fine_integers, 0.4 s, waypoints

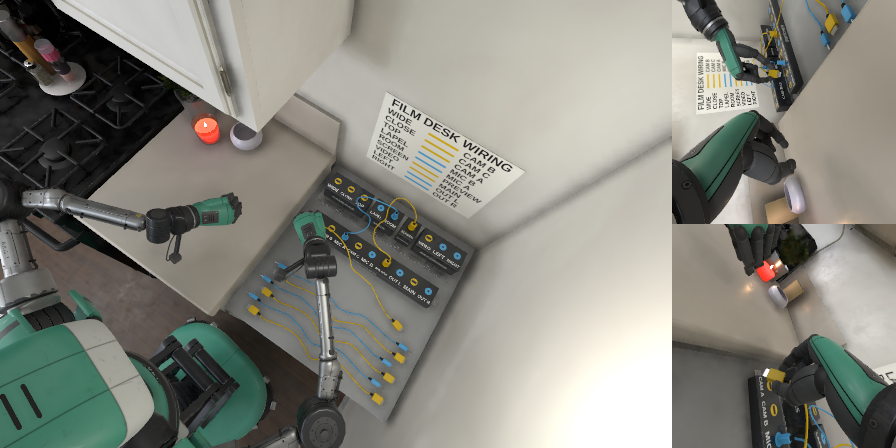R 662 -4 114, 34 14 -93, 36 89 27, 6, tips 17 33 125, 16 62 126, 7 45 63, -10 43 56, -22 42 51. L 557 198 134, 60 44 -67, -58 81 1, 10, tips 15 -29 124, 15 -64 125, 7 -44 74, -10 -40 66, -21 -39 60. Base. Camera 415 -231 1028, 32 18 -93, 67 -74 8
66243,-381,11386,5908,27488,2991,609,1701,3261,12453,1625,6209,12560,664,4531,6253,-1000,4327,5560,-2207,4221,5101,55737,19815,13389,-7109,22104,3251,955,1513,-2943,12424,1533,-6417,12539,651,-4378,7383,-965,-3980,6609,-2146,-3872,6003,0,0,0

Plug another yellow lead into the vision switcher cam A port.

69546,348,10814,2679,25632,2125,0,1800,4744,11952,1836,4658,12021,661,4540,6256,-1011,4347,5540,-2171,4228,5112,55729,19815,13396,-7108,22103,3249,939,1512,-2952,12424,1440,-6412,12502,641,-4314,7370,-970,-3996,6534,-2129,-3871,6009,-7,11,1
